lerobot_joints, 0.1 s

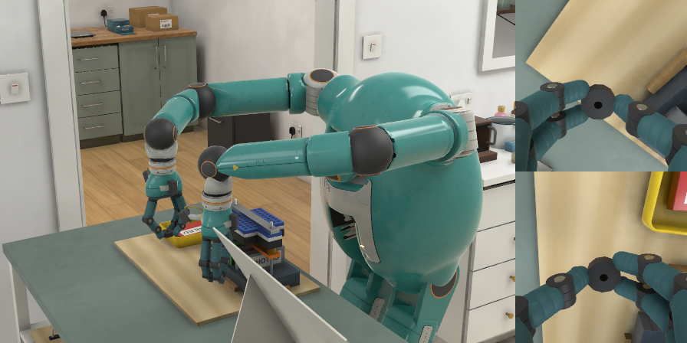R joints 88 46 -69 80 89 -90 -137, 535 -142 81, -1 1 -100, -99 -15 1, 17, tips 0 -17 144, 12 17 146, -12 17 146. L joints 100 44 -88 78 101 -79 91, 536 115 83, -1 0 -100, -79 -61 1, 18, tips 0 17 145, 12 -17 146, -12 -17 146. Torso joints 477. Base. Camera 1219 1401 797, -49 -81 -32, -86 52 0
{"right_j1.pos": 88.2, "right_j2.pos": 46.0, "right_j3.pos": -69.4, "right_j4.pos": 80.3, "right_j5.pos": 89.0, "right_j6.pos": -89.7, "right_j7.pos": -136.5, "right_grip.pos": 14, "right_thumb_x.pos": 0.0, "right_thumb_y.pos": -17.4, "right_thumb_z.pos": 144.4, "right_index_x.pos": 11.5, "right_index_y.pos": 17.0, "right_index_z.pos": 146.0, "right_middle_x.pos": -11.5, "right_middle_y.pos": 17.0, "right_middle_z.pos": 145.9, "left_j1.pos": 100.5, "left_j2.pos": 44.3, "left_j3.pos": -88.2, "left_j4.pos": 78.5, "left_j5.pos": 101.2, "left_j6.pos": -78.9, "left_j7.pos": 91.1, "left_grip.pos": 14, "left_thumb_x.pos": 0.0, "left_thumb_y.pos": 17.3, "left_thumb_z.pos": 145.0, "left_index_x.pos": 11.5, "left_index_y.pos": -17.4, "left_index_z.pos": 146.2, "left_middle_x.pos": -11.5, "left_middle_y.pos": -17.3, "left_middle_z.pos": 146.4, "t1.pos": 476.9, "forward.pos": 0.0, "left.pos": 0.0, "turn_left.pos": 0.0}

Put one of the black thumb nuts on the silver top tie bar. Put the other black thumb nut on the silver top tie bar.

{"right_j1.pos": 92.0, "right_j2.pos": 47.1, "right_j3.pos": -67.1, "right_j4.pos": 79.8, "right_j5.pos": 91.8, "right_j6.pos": -94.5, "right_j7.pos": -144.7, "right_grip.pos": 2, "right_thumb_x.pos": 0.0, "right_thumb_y.pos": -7.0, "right_thumb_z.pos": 140.6, "right_index_x.pos": 11.5, "right_index_y.pos": 8.4, "right_index_z.pos": 143.3, "right_middle_x.pos": -11.5, "right_middle_y.pos": 8.0, "right_middle_z.pos": 142.7, "left_j1.pos": 104.5, "left_j2.pos": 45.3, "left_j3.pos": -86.3, "left_j4.pos": 77.4, "left_j5.pos": 104.2, "left_j6.pos": -84.2, "left_j7.pos": 99.5, "left_grip.pos": 2, "left_thumb_x.pos": 0.0, "left_thumb_y.pos": 4.9, "left_thumb_z.pos": 140.3, "left_index_x.pos": 11.5, "left_index_y.pos": -7.0, "left_index_z.pos": 142.3, "left_middle_x.pos": -11.5, "left_middle_y.pos": -7.5, "left_middle_z.pos": 143.3, "t1.pos": 477.2, "forward.pos": 0.1, "left.pos": 0.0, "turn_left.pos": 0.0}
